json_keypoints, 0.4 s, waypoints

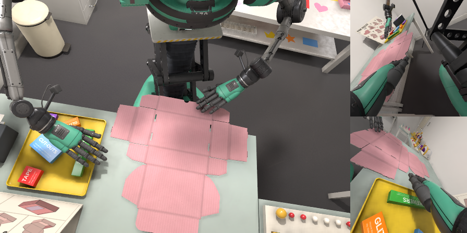R 395 -434 777, 9 11 -99, 60 79 14, 30, tips 55 104 74, 27 144 97, 4 154 102, -18 145 97, -40 123 85. L 273 104 746, 3 -8 -100, -25 96 -8, 29, tips 55 -103 74, 26 -141 100, 4 -153 102, -18 -144 97, -40 -123 85. Base. Camera 664 -235 1524, -40 17 -90, 19 98 10
{"right": {"points": [385.2, -446.6, 896.2, 380.4, -453.5, 773.9, 410.5, -414.0, 780.7], "thumb": [55.3, 103.5, 74.4], "index": [26.9, 143.7, 97.1], "middle": [4.3, 153.7, 101.7], "ring": [-17.8, 144.8, 97.3], "little": [-40.1, 123.0, 85.0]}, "left": {"points": [269.5, 113.7, 865.2, 267.1, 127.9, 743.6, 279.3, 80.9, 747.6], "thumb": [55.3, -103.5, 74.4], "index": [26.3, -141.2, 99.9], "middle": [4.4, -153.1, 101.8], "ring": [-17.7, -144.4, 97.1], "little": [-39.7, -122.7, 85.3]}, "base": [0.0, 0.0, 0.000]}

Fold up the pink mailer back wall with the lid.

{"right": {"points": [414.3, -442.9, 876.5, 410.5, -449.7, 754.2, 437.0, -408.3, 761.1], "index": [26.8, 143.4, 96.5], "little": [-40.2, 123.0, 85.1]}, "left": {"points": [269.7, 110.5, 848.1, 267.5, 124.3, 726.6, 279.2, 78.3, 730.5], "thumb": [55.3, -103.5, 74.3], "index": [26.3, -141.2, 98.9], "middle": [4.4, -153.3, 101.7]}, "base": [0.0, 0.1, 0.000]}
